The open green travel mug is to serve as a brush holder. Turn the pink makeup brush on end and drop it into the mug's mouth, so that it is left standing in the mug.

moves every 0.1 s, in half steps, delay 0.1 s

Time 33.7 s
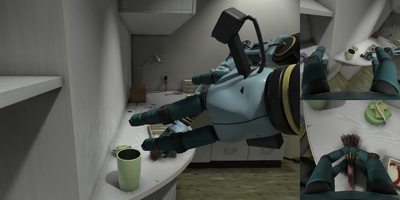C513 R514592424445581479457495590000t519493630i519506630m481515631r481488631e599496454 L509518316444528578571468562112t519566631i519434631m481434631r481566631e585559247

R499428488493498510500
R493404481488498521500
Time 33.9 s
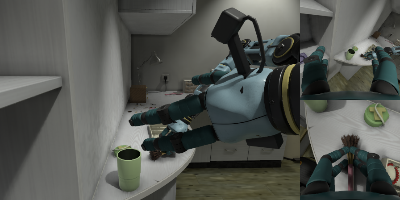C513 R514589424445581479457494590000t519493631i519506630m481515631r481488631e599494453 L509518316444528578571468562112t519566631i519434631m481434631r481566631e585559247

R490392474481496531500
R483388464477496540500
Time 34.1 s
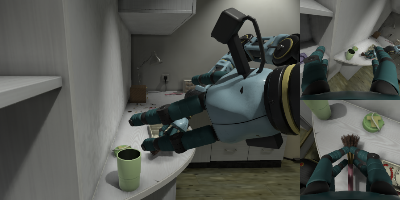C513 R514582423441577476457495590000t519493631i519506631m481515631r481488631e601488453 L509518316444528578571468562112t519566631i519434631m481434631r481566631e585559247

R478392452476496544500e514450489
R470394445475496546500e514474493
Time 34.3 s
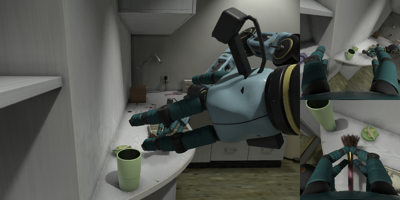C513 R512572421434569471456496590000t519493631i519506631m481515631r481488631e603482452 L509518316444528578571468562112t519566631i519434631m481434631r481566631e585559247

R465400438475496546500
R461406432475496546500
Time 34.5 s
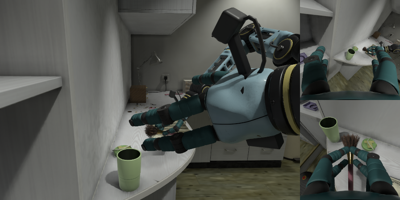C513 R510563416426558466456496590000t519493631i519506631m481515631r481488631e604479451 L509518316444528578571468562112t519566631i519434631m481434631r481566631e585559247

R456414427475496546500
R453422424475496546500
